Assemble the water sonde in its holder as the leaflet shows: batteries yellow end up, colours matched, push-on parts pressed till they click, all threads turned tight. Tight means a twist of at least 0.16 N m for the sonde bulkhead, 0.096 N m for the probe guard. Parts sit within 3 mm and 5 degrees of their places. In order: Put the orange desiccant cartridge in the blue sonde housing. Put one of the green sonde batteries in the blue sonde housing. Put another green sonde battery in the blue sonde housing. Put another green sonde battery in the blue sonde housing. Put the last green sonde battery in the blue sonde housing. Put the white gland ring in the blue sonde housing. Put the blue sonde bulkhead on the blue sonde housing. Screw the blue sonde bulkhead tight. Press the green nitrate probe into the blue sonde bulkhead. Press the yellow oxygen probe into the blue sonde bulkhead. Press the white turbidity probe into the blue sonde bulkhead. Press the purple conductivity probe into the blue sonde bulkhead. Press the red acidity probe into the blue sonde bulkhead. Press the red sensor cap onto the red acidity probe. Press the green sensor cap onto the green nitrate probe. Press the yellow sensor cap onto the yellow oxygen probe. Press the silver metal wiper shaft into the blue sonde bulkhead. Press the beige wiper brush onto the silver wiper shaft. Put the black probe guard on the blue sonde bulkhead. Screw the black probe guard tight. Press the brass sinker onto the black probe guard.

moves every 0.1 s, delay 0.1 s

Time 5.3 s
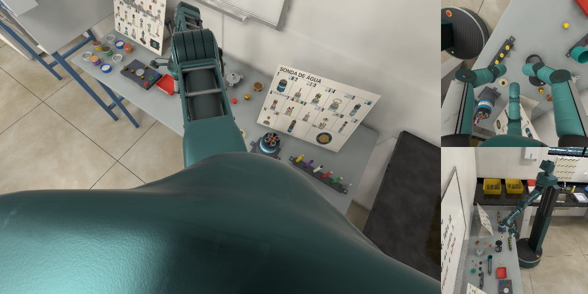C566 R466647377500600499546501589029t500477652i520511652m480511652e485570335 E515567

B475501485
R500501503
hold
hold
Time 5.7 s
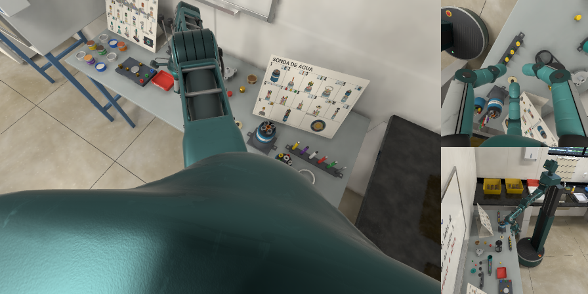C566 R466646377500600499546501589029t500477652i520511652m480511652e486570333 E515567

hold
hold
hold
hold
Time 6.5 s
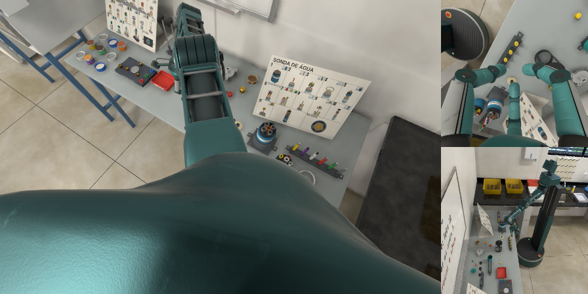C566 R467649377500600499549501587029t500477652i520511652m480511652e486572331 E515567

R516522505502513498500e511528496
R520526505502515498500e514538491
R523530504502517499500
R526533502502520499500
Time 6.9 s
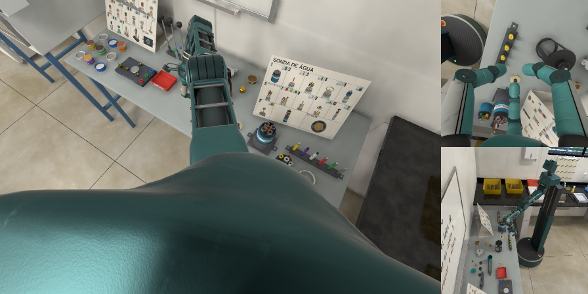C566 R474658380503600501565497576029t500477652i520511653m480511652e491582330 E515567

R527535498502522499500
R527535493502523499500
R527532488502523499500
R526530483502523500500
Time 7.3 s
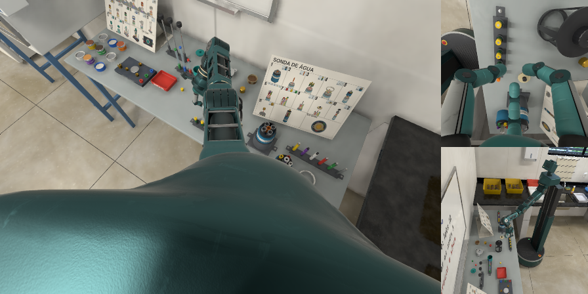C566 R486673378505600502586494551029t500477652i520511653m480511652e499601322 E515567

R525528479501523501500
R522525477500522501500
R518521476500521502500
R515517476500519502500
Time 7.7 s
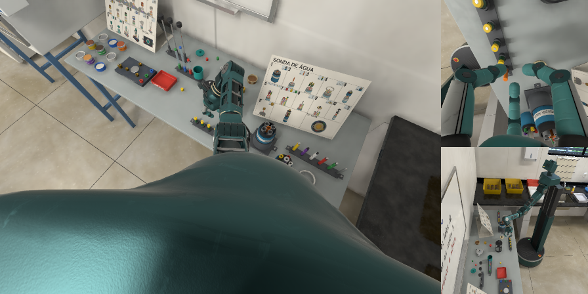C566 R496684369505600501598495520029t500477652i520511653m480511652e505619308 E515567

R512513476500517502500
R509509479500514502500
R507507482500511502500
R504504487500508502500
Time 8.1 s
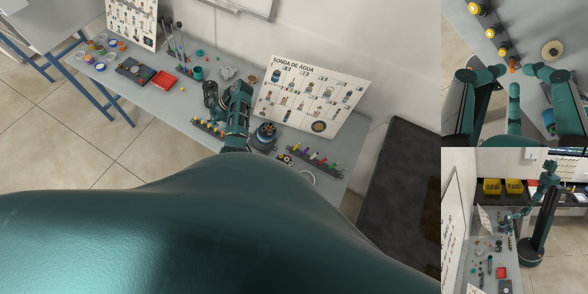C566 R500689360501600500600499496029t500477652i520511653m480511652e508630295 E515567

R502503492500505501500
hold
R501500499
hold
R500500500
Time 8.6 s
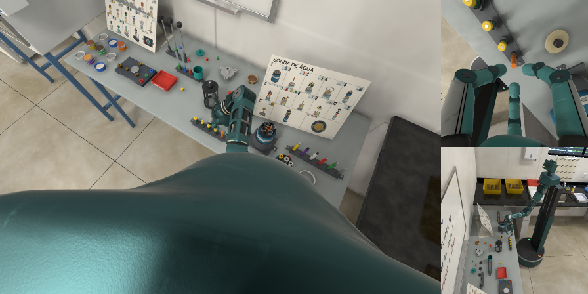C566 R501690357500600501599500490029t500477652i520511653m480511652e508633289 E515567

Ri499499500m501499500
R499505500
R499512500499500500500t500508497i489494495m511494495
R499517500t500503500i497499500m502499500
R499518501t500504499i494496498m506496498
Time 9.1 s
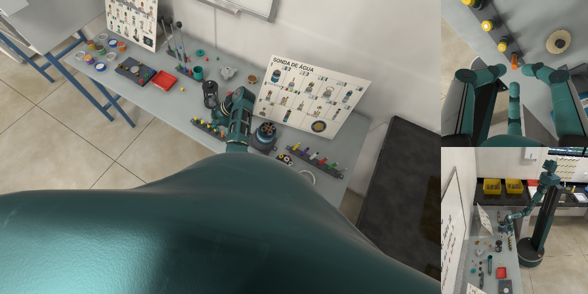C566 R501693357500600500599500490024t500478652i517510652m483510652e508633290 E515567

R499517501t500496502i504502502m496502502
R500514500t500501500i498499500m502499500
R500509500t500509497i490494495m510494495
Rt500501501i502501501m498501501
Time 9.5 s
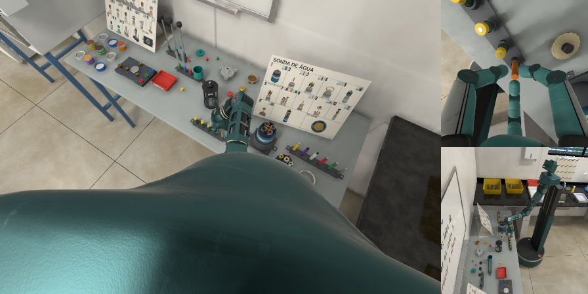C566 R501700357500600499599500490020t500480652i515509651m485509651e508632291 E515567

hold
Ri508504503m493504503
Ri504502501
hold
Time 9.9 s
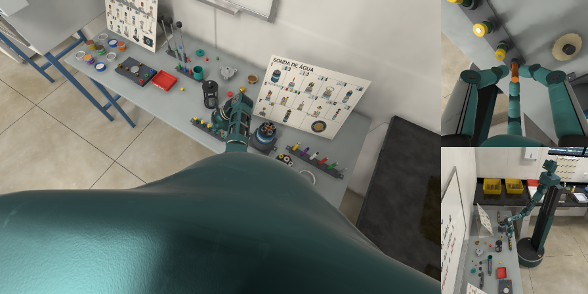C566 R501701357500600500599500490020t500481653i516509652m484509652e508632291 E515567

hold
hold
hold
R500500500500501500500t500506500i496498500m504498500
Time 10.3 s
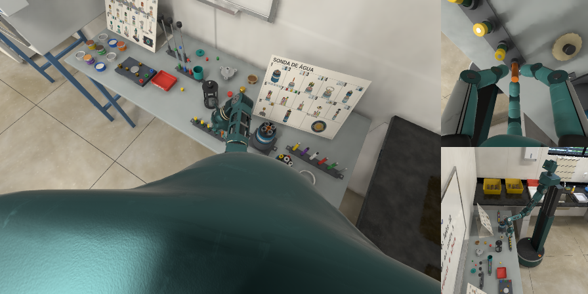C566 R501701357500600500599500490022t500481653i517510652m483510652e508632291 E515567

R501500500500502500500
R501500500500503500500t500506499i496498500m505497500
R500500500500503500500t500506500i496498500m505497500
R499500500500503500500t500505500i496498500m505497500
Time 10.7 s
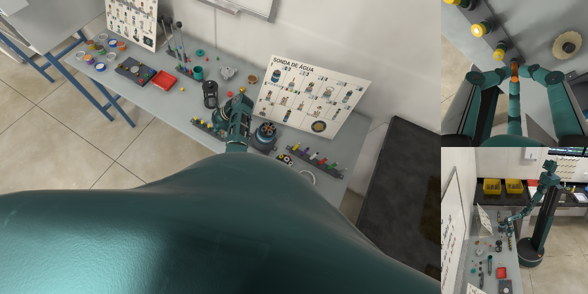C566 R501701357500600499599500487012t500487652i514508652m487508653e508633290 E515567

R499498500500502500500t500505500i496498500m505497500
R500491500t500503498i496498498m505497497
R502481500500501500500t500509494i488493493m512493492
R509473499500504500500t500515491i481489487m519489486
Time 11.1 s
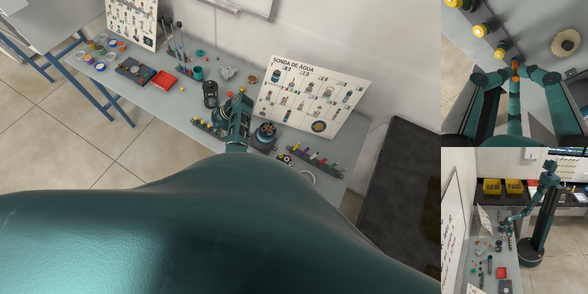C566 R501698357500600500599500484008t500490653i512507653m489506653e508633290 E515567

R518469498500507500500t500516491i480489487m520488486
R530468498500510500500
R540468497500514500500
R546469497499516500500
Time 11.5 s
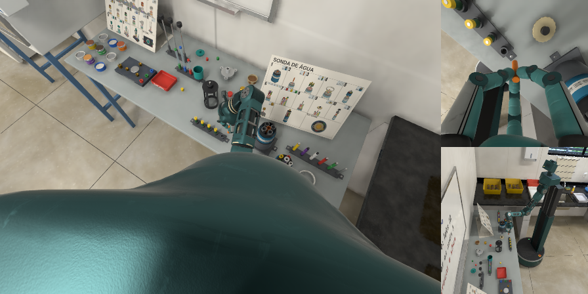C566 R510685356500600500596500473006t500491652i511506652m490506652e511634288 E515567

R547470497499516500500
R547471497500516500500
R546471496500516500500
R546471494500516499500
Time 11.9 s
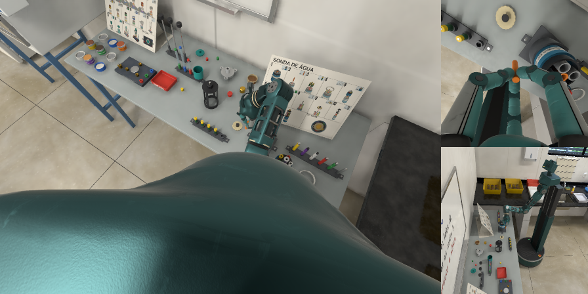C566 R530672354499600500587501450006t500491652i511506652m490506652e519632288 E515567

R546474493499516499500
R540480493499513500500
R531486493500510500500
R517493496500506499500
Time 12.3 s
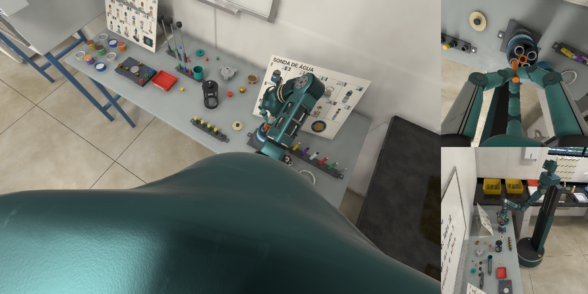C566 R548662352499600500575501433006t500491652i511506652m490506652e527629289 E515567

R506497498
R499499500
R499500500
hold
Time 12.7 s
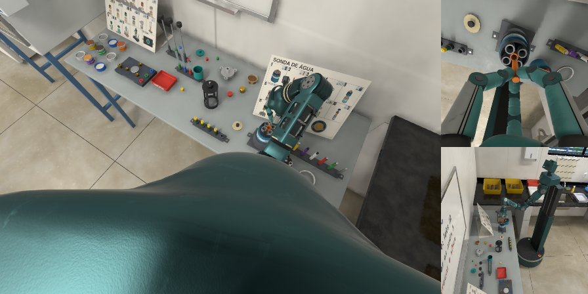C566 R551661351500600500572500431006t500491652i511506652m490506652e530629288 E515567

hold
R499507502499500499500
R498513503498500498500
R498514503
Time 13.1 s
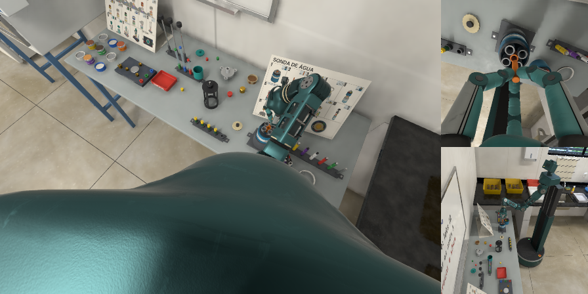C566 R551663351501600499572499431006t500491652i511506652m490506652e529629289 E515567

R499513501500500499500
R500513500
R501515500
R501515500
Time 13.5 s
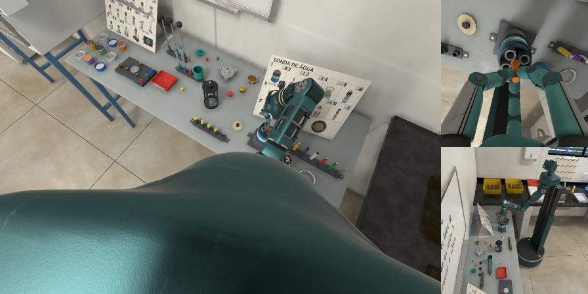C566 R551669352502600498572497431006t500491652i511506652m490506652e528630288 E515567

R500514500
R500509500
hold
hold
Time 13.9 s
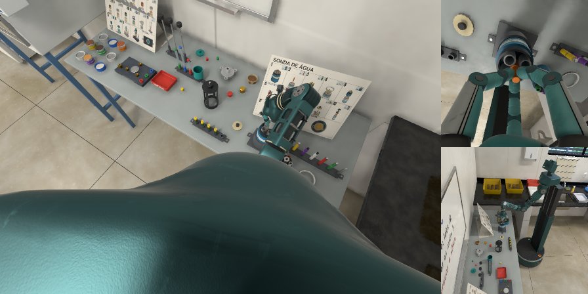C566 R551673352502600498572497431006t500491652i511506652m490506652e527630287 E515567

R500501500500501500500t500511494i485492491m515492491
R500501500500502500500t500504498i495497497m505497497
R500501500500502500500t500499500i501500500m499500500
R500499500500502500500t500499500
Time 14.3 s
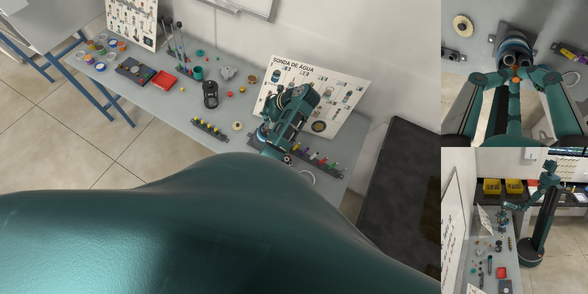C566 R551673352502600498571497430007t500490652i512507652m489506652e527631287 E515567

R500492500500502500500t500498500i501501500m499501500
R498485501t500498500i502501500m498501500
R491486503500501500500t500493500i505503500m495503500
R481494505501503501500t500493500i506503500m495503500
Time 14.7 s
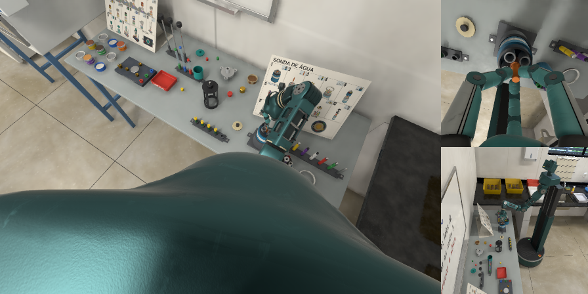C566 R550669352502600498569497428012t500487652i514508652m487507653e527630287 E515567

R468504508501505502500t500494500i503502500
R459512510501506502500
R454517511501506501500
R453520510501506500500
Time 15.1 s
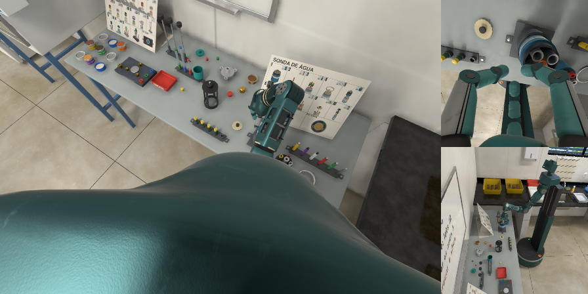C566 R536672355500600499564500423023t500481652i518510652m483510653e521633286 E515567

R454521509501507500500
R455523507501507500500
R456524506500507500500
R456525506500507500500
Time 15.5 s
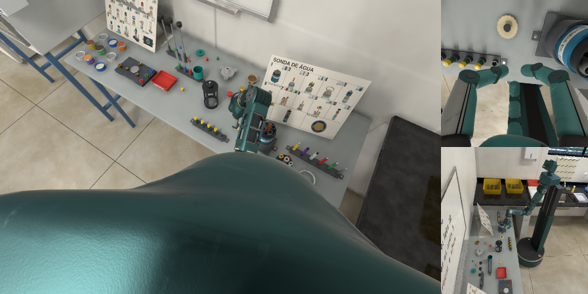C566 R516681359500600500556500417023t500480652i518510652m483510653e511636282 E515567

R457524506501507500500
R458524505501506501500
R464520504501505501500
R472515504500504500500
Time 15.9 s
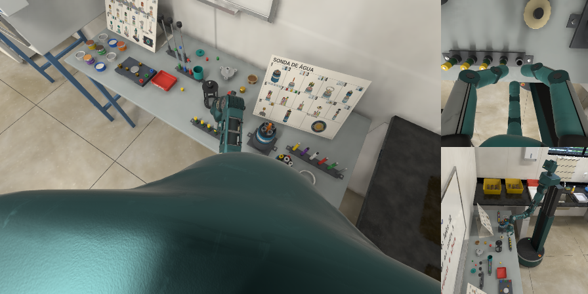C566 R498691362500600500548500412023t500480652i518510652m483510653e504638280 E515567

R484508502
R495502501501501500500
hold
hold
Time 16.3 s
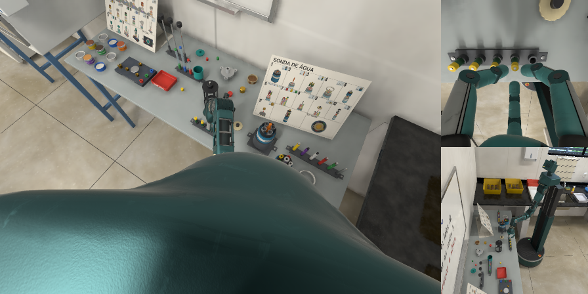C566 R493694362500600500545500411023t500480652i518510652m483510653e501638281 E515567

R500508499
R500516499
R500519499
R501516500
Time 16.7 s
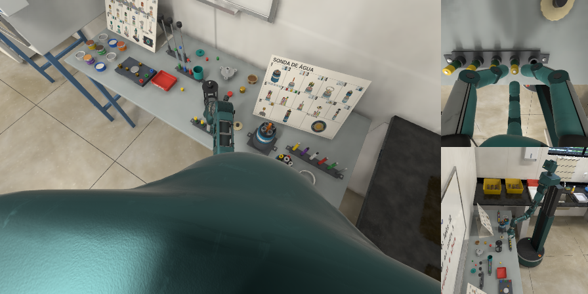C566 R492699362500600500545500411023t500480652i518510652m483510653e501638280 E515567

R501509500
R501503500500500501500
hold
hold
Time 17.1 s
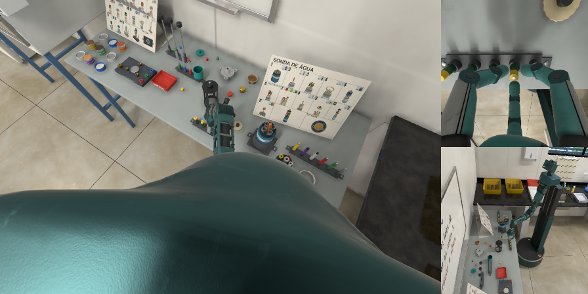C566 R493702362499600500545500411023t500480652i518510652m483510653e501638281 E515567

R500500500500499500500t500503500i498499500m503498500
R499500500500498500500t500505500i496498500m505497500
R500500500500497500500
R500499500500497500500t500505500i496498500m505497500
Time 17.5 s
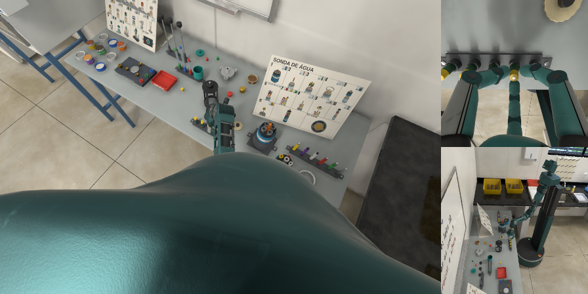C566 R493702362499600500547500412017t500484652i516509652m486508653e502638281 E515567

R500499500500497500500t500505500i496498500m505497500
R500498500t500505500i496498500m505497500
R500491500500499500500t500503498i496498498m505497497
R501482499t500508495i488493493m513493492
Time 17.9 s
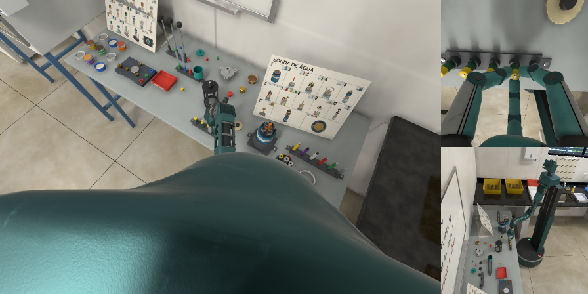C566 R493701362499600500550500413011t500487653i514508653m488507654e502637281 E515567

R507476499t500514491i481489487m519489486
R514474498500502500500t500515492i480488487m520488486
R527473497500504500500
R539474496499506500500
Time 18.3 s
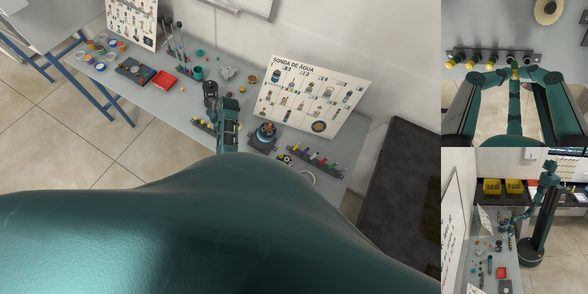C566 R497691362499600501548501412008t500488652i512507652m490506652e503638280 E515567

R545475496499507500500
R546476496500507500500
R546477496500507499500
R546477496499507499500
